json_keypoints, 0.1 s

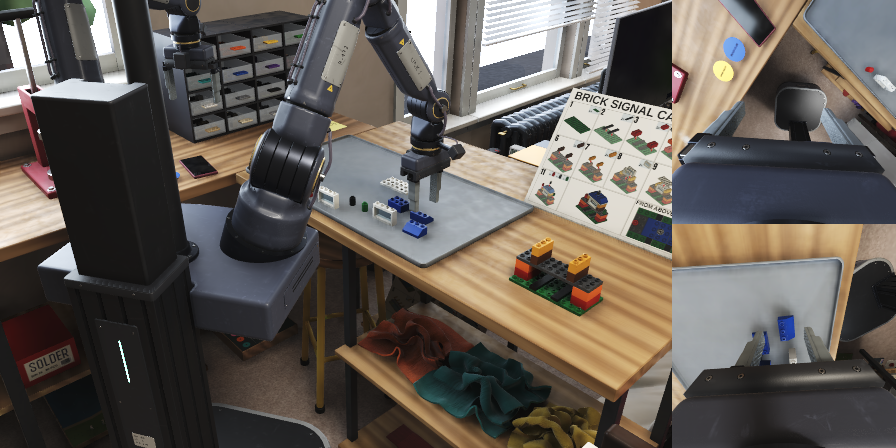R 346 -405 93, 0 0 -100, -85 52 0, 56. L 433 186 269, 0 0 -100, 0 -100 0, 110. Base. Camera -863 -586 700, 84 27 -48, 29 -96 -3
{"right": {"points": [345.6, -404.8, 213.0, 378.2, -425.2, 93.1, 313.1, -385.4, 92.9]}, "left": {"points": [433.7, 185.9, 388.6, 433.4, 121.0, 268.5, 433.4, 251.0, 268.7]}, "base": [0.0, 0.0, 0.000]}

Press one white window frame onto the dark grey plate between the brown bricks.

{"right": {"points": [368.1, -358.2, 205.9, 400.7, -377.3, 85.7, 335.1, -338.2, 86.0]}, "left": {"points": [433.5, 186.2, 388.5, 433.4, 121.2, 268.5, 433.4, 251.2, 268.5]}}
